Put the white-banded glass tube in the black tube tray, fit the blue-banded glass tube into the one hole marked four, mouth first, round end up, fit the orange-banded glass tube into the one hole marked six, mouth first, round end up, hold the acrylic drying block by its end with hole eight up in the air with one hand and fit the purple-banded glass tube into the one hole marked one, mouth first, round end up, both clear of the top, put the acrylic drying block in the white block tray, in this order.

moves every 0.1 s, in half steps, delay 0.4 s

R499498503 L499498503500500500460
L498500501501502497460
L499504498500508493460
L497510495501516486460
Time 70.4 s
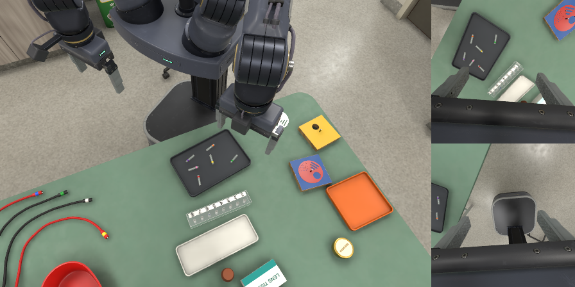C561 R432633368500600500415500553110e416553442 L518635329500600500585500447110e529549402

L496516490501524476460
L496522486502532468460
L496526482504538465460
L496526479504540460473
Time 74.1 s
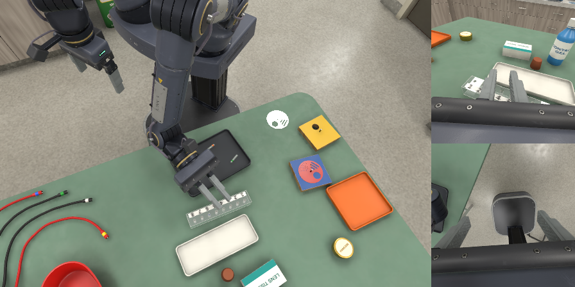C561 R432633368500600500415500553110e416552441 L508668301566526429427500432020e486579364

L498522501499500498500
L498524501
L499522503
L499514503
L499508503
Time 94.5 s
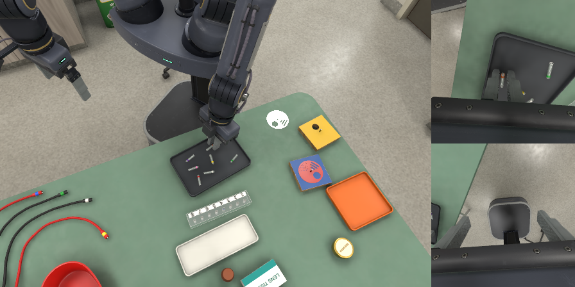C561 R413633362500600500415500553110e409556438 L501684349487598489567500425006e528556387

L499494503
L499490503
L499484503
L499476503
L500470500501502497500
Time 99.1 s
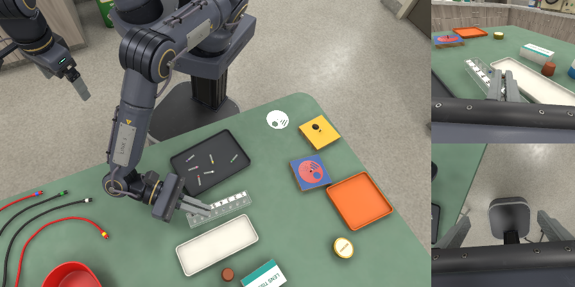C561 R413633362500600500415500553110e409556438 L499674297594517471470500405005e467604360

L499504503
hold
hold
L501498502500500500512
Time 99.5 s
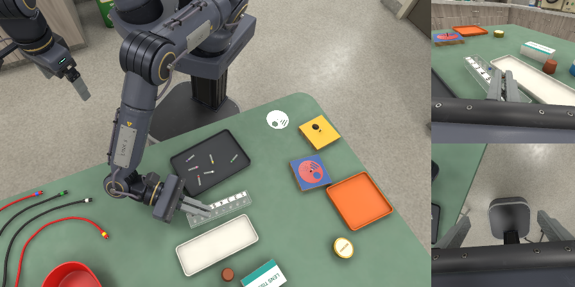C561 R413633362500600500415500553110e409556438 L499676297594517471470500404005e467606360

hold
hold
hold
L499498503
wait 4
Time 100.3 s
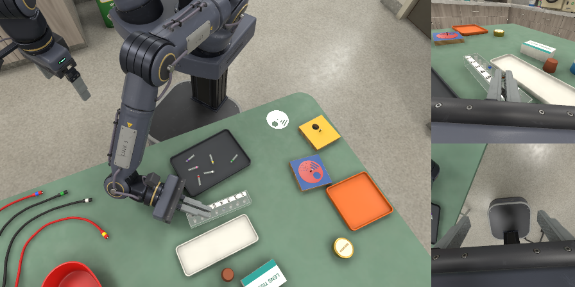C561 R413633362500600500415500553110e409556438 L499676297594517471470500404006e467606360

hold
R506502501500494500460 L501492502
R511506498500486500460 L501486502
R522512494500474500460 L505472504
R531518490500462500460 L513460506
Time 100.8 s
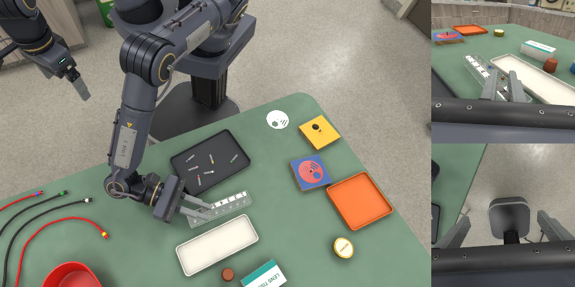C561 R413633362500600500415500553110e409556438 L499676297594517471470500404017e467606360

R539522488500450500460 L529446508e524450504
R545526486500444500460 L544436510
R548528487500442500460 L559428515
R547528485499444498460 L567428517
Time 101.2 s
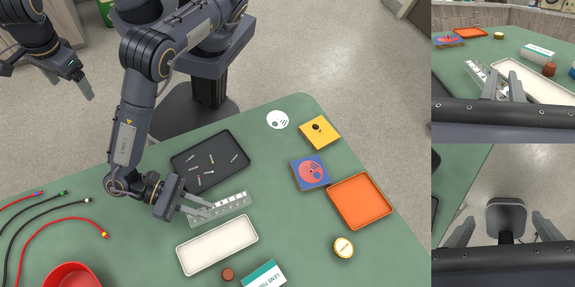C561 R418636360500600501407500536079e410557436 L500671298594517471470500405017e468601361

R545526486497444499460 L573432519
R545526486498442501470 L577438518
R547526485500442500500 L583446520
R547528485500442500500 L589454523
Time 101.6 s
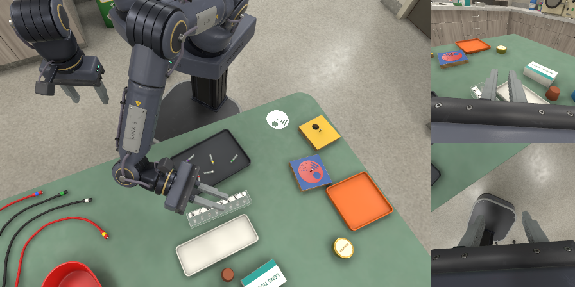C561 R428642356500600501400500493046e412562430 L512656300594518471470500405017e476585364

R545528486499444498500 L591464522
R545526486499444498500 L594470522
R546526483500442500500 L596478523
R547528485500442500500 L597486525
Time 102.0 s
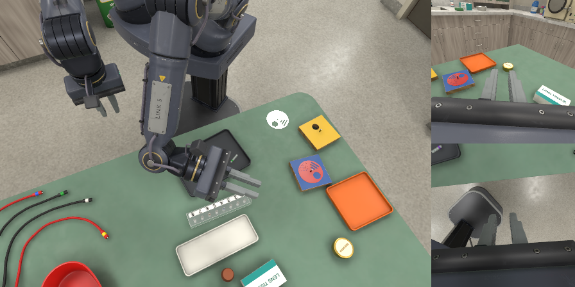C561 R438648352499600501413500451016e415567424 L530645304594518471470500405017e487573368

R547528485499442498500 L597496525
R545526486497444499500 L593508525e543498497
R545526486498444501500 L589522523
R545528486500442500500 L588534521
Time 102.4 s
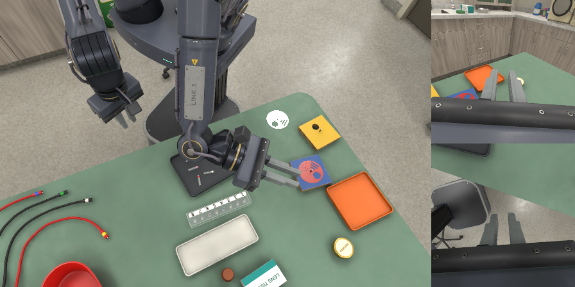C561 R449654348500600501442501419016e419574418 L552640308594517471470500405017e497566371

R544528484500442500500 L580538519
R546526483499444498500 L564534517
R545526486499444498500 L543522513
R545526486499444498500 L524512509
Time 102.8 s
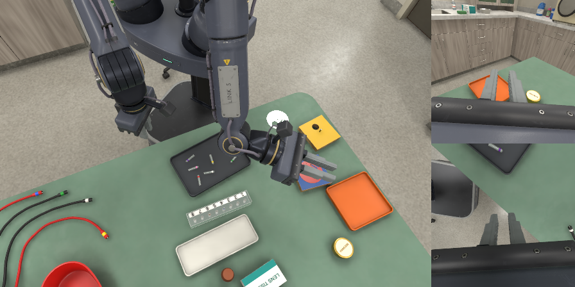C561 R459661345500600501482501402016e424583412 L572645312594517471470500404017e505568369

R545526486498442501500 L511504507
R545528486498442501500
R544528487499446498500
R538528489499454498500
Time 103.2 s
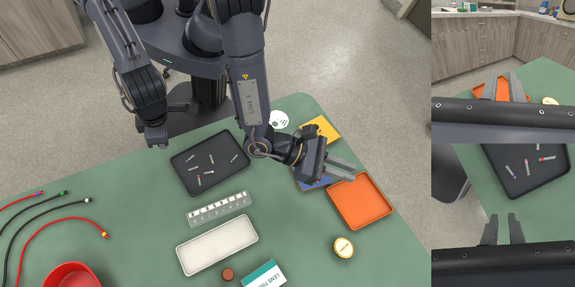C561 R469667341500600500525500403016e432593408 L583651315594517471470500404017e509572365

R528528492498466501500
R517528497498478501500 L499498503
R507526500499488498500
R501522502
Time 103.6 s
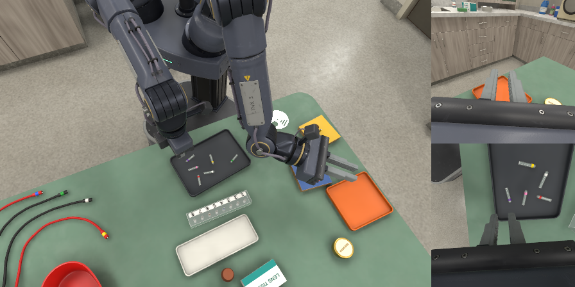C561 R479673337500600500561500421016e442605406 L584652315594517471470500405017e509573365

R498514504
R498508504
R499502503
hold
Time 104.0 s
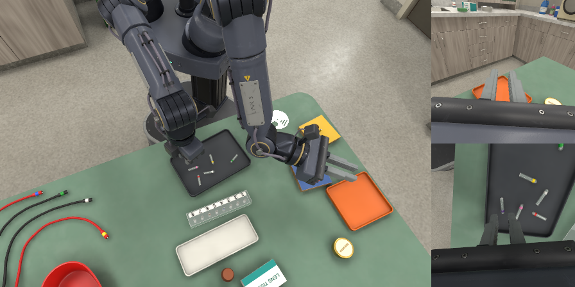C561 R481679336500600500570500428016e445611406 L584652315594517471470500405017e509573365

hold
hold
hold
hold
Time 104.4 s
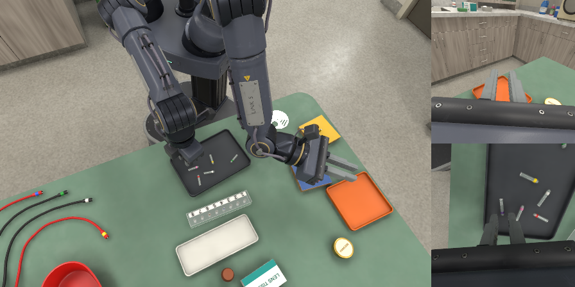C561 R481681336500600500570500428016e445612405 L584652315594517471470500404017e509573365

R499500506
R499504506
R496506505
R499508506501502502500
R499508506
R500510504
R497508502
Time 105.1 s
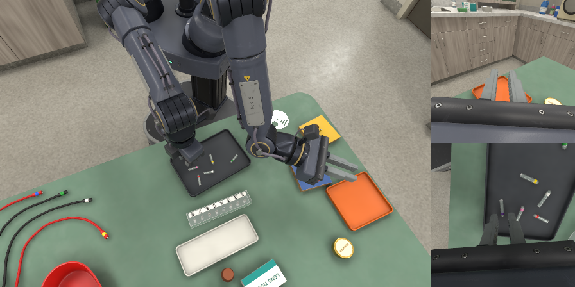C561 R481681336500600500569500428016e445611405 L584652315594517471470500404017e509573365

R498508504
R498508504
R498498504
hold
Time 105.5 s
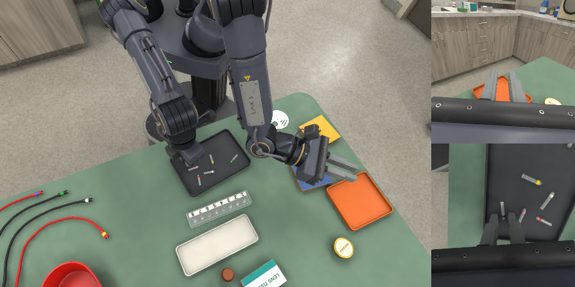C561 R481684336500600501569501427016e445613405 L584652315594517471470500404017e509573365

R500498504
R500498504
hold
hold
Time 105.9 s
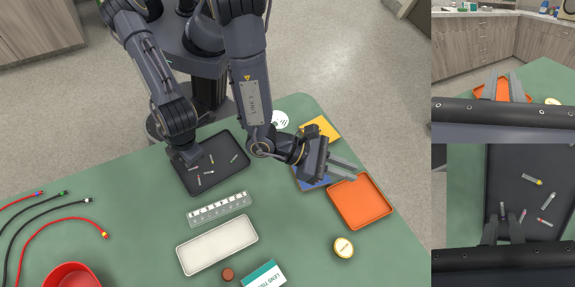C561 R481684336500600500569500427016e445613405 L584652315594517471470500405017e509573365

R499498503500500500493
hold
R499498506
hold
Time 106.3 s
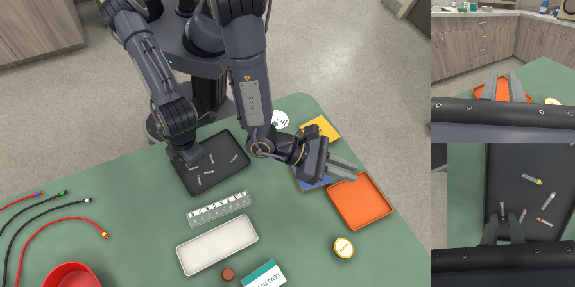C561 R481684336500600500569501427016e445613405 L584652315594517471470500405017e509573365

hold
R499498503497500499497
hold
R498498504500500500497
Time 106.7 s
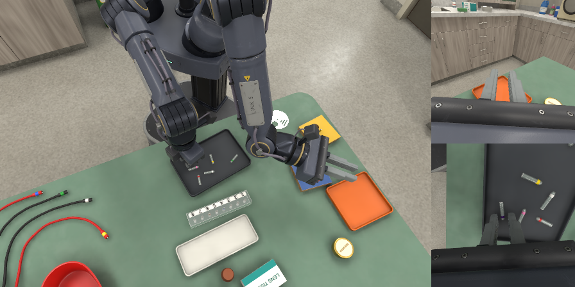C561 R481684337500600501569501427008e445613405 L584652315594517471470500404017e509573365

hold
hold
R500494504
R500490504
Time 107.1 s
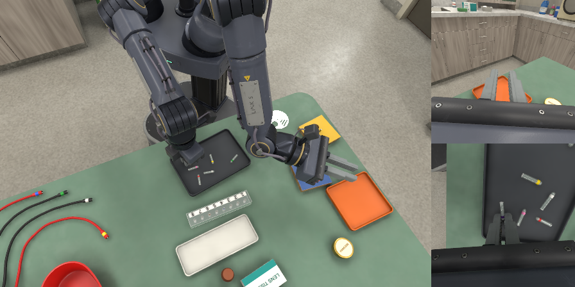C561 R481684336500600500569500427005e445613405 L584652315594517471470500404017e509573365

R499480503
R498474504 L497498502500500500537
R496468505496496500500 L488500500500498504500
R491466505490492499500 L476504499499496510500
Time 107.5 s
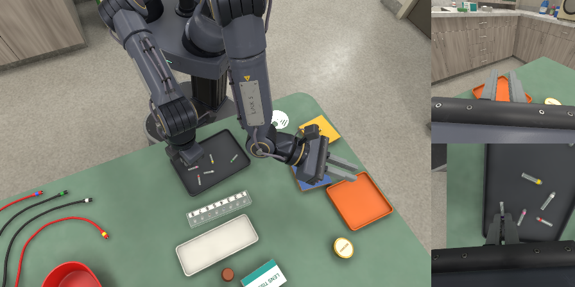C561 R481684336500600500569500427005e445612405 L584652315594517471470500404017e509573365

R482466502482486497500 L454508493498492520500
R476470503473480498500 L432514488499488529500
R472470503464474499500 L413516485499484536500
R468470506457468498500 L402520483496482540500
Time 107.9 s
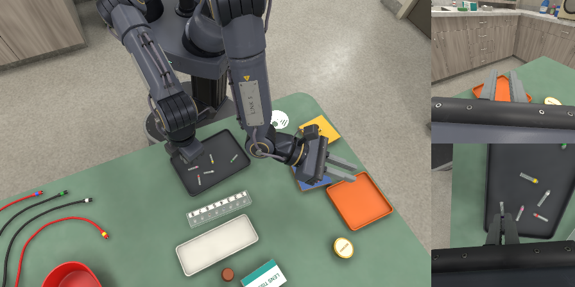C561 R481677336500600496571497430005e442605406 L581652314594521472472499404041e509572366

R465472505454464498500 L397522481497480542500
R465470505453464496500 L394522481498480543500
R469470507456464497500 L397520481498482543500
R470470509456466497500 L400518482497482542500
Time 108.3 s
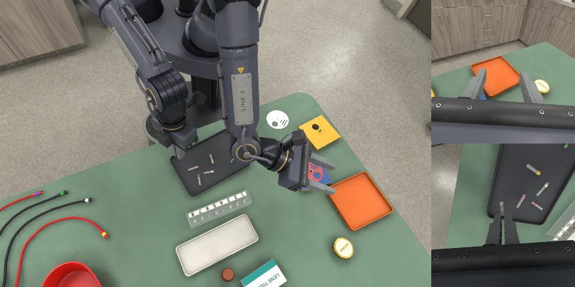C561 R476672336503597475581483444005e428584411 L566656311589540481482493402054e508568369

R481478507467476497500 L426514487498486532500
R489486505480484498500 L453508492498492520500
R491492505486488499500 L466506495498494515500
R490494506486488499500 L465506496499494514500
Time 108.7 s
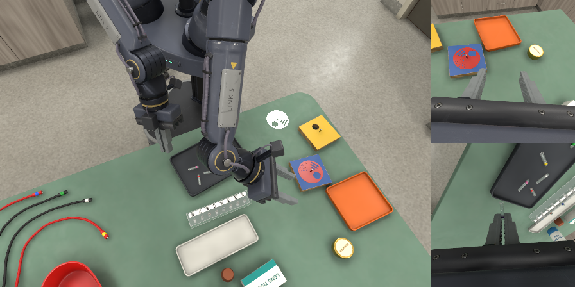C561 R468665337516582445592467477005e421569422 L543661307574567492499489401054e508568369

R491490508486488499500 L466506498499494514500
R490484506483488499500 L464504494499494514500
R482476504473480498500 L437508489499488524500
R473470505460470496500 L407514482497484537500
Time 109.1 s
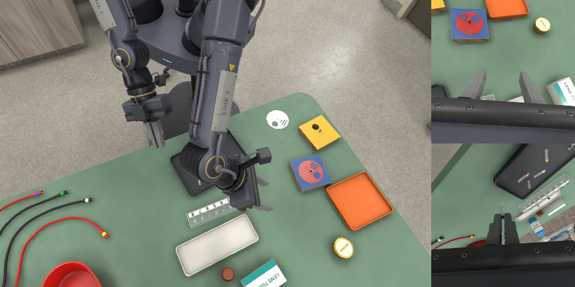C561 R465663338525572435593464496005e432564428 L531663304562579496509489401054e508570368

R468464508453466496500 L393516479497482542500
R467464511451466497500 L392516477497482542500
R468466513451466497500 L396518480496482540500
R469466514453466496500 L410518483499484536500
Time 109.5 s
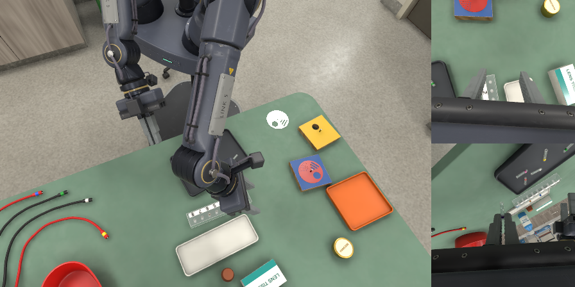C561 R462659339535561428592463514005e449565432 L520665302549587500518490402054e508572366

R471468518453464496500 L431518486499488529500
R471470518454464498500 L453520492498492520500
R471470518457466496500 L475522497
R476474517465472496500 L491520501
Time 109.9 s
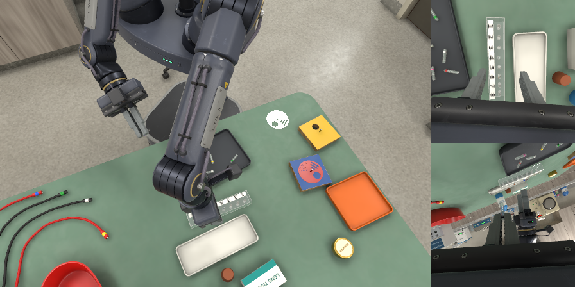C561 R455651341555533423583473548005e444570425 L497669297521598503533496406054e508578361

R481482514473480498500 L499514503
R489488509483486499500 L502508503498500501500
R494494506
R498498504497498499500
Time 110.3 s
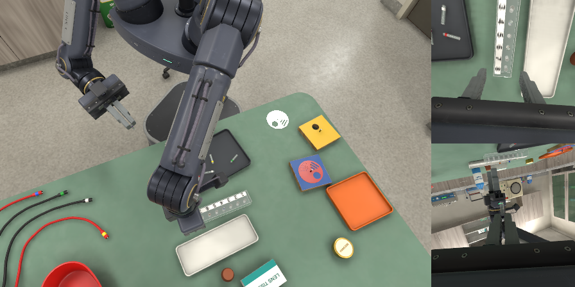C561 R449645344574508433567492573005e434577417 L488674295509600504538500407054e507582359

hold
hold
L499502503
L499506503
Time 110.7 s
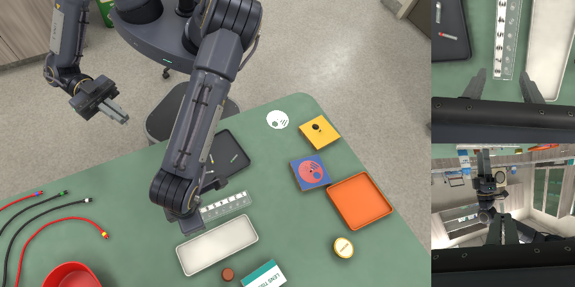C561 R447643346579500439561500579005e431579415 L488676295508600503538500407054e508582359

L499514503
L499520503500498500500
L499524503
L499524503
